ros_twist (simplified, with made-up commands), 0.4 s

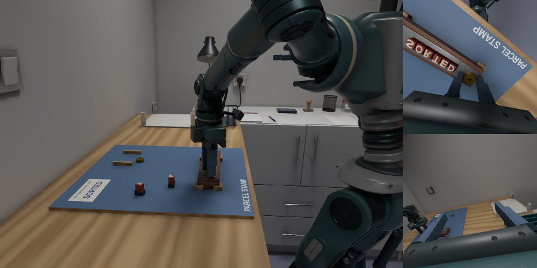R 400 -3 318, 49 87 -7, 87 -49 -4, 110. L 154 455 58, 0 0 -100, -97 23 0, 32. Base. Camera -451 830 363, 83 -48 -29, -50 -87 1

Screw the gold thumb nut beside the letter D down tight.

right_twist: {linear: {x: 0.000, y: 0.000, z: 0.000}, angular: {x: 0.00, y: 0.00, z: 0.00}}
right_gripper: {position: 0.110}
left_twist: {linear: {x: 0.002, y: -0.001, z: 0.000}, angular: {x: 0.01, y: 0.01, z: 2.08}}
left_gripper: {position: 0.032}
cmd_vel: {linear: {x: 0.000, y: 0.000}, angular: {z: 0.000}}
